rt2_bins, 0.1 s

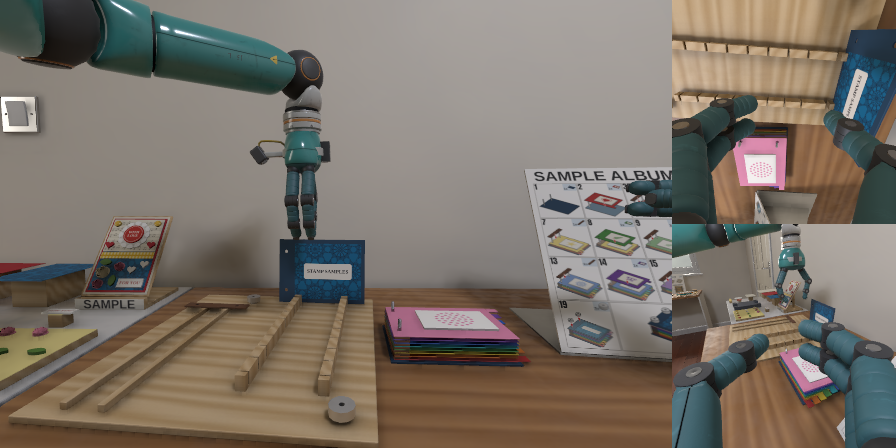R 633 -15 214, -21 98 0, 98 21 0, 25, tips 0 -22 145, 12 21 147, -12 21 147. L 576 398 169, 3 -2 -100, 86 51 1, 59, tips 0 44 146, 12 -31 147, -12 -34 147. Base. Head 36 4. Camera 173 53 214, 81 58 -8, 58 -81 0

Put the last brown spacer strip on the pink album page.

0 128 128 128 128 128 128 204 128 128 128 128 128 128 128 128 128 122 146 126 129 128 126 174 128 125 128 128 129 128 128 131 128 128 128 128 128 128
